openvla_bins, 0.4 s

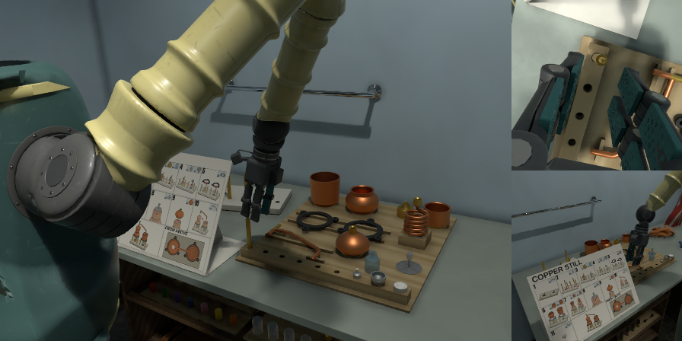R 1 97 1148, -15 88 46, 55 -31 78, 36. Camera 1397, -6 -94 -34

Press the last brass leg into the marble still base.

124 155 143 128 128 128 82
